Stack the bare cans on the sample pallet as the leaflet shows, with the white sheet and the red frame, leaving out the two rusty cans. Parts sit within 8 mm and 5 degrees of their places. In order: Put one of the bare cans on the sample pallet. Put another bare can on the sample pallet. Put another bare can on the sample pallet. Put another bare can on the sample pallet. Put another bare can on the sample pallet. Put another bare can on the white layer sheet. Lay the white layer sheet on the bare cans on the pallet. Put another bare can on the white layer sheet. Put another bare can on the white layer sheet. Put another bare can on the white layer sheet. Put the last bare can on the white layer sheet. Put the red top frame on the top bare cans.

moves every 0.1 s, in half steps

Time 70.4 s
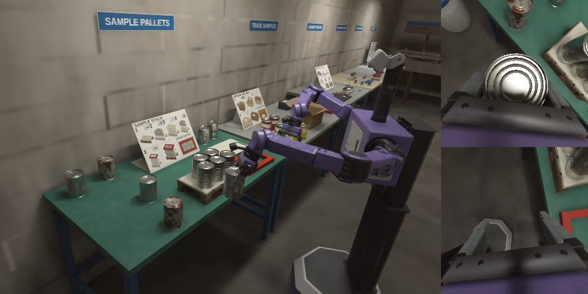C525 R591654579471589465424500565094e647598671 L520655502454589501501500600089e612605451

hold
hold
hold
R506496501500500502500
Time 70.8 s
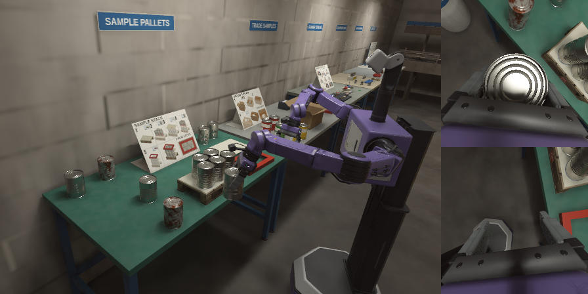C525 R589654579471589465424501565094e647598671 L519656501454589501501500600089e612605451

R502498500
hold
hold
hold
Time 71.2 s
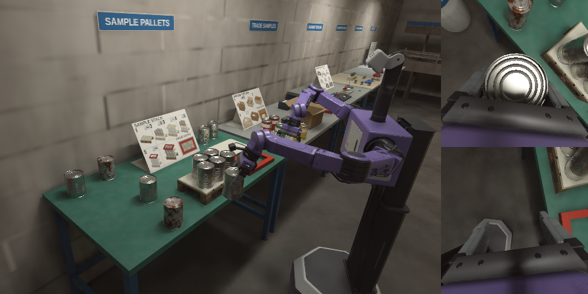C525 R589654579470589465424500565094e647598671 L519656502454589501501500600089e612605451

hold
hold
R502498498496504498500
R502500496489512493500
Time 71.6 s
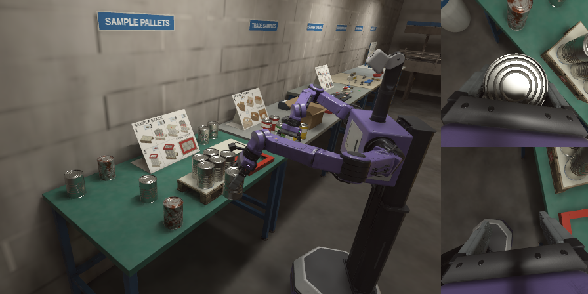C525 R590654579470589465424500565094e647598671 L519656502454589501501500600089e612605451

R501498492477526486500
R501496488464540477500
R497492486451556466500
R491488483438570454500
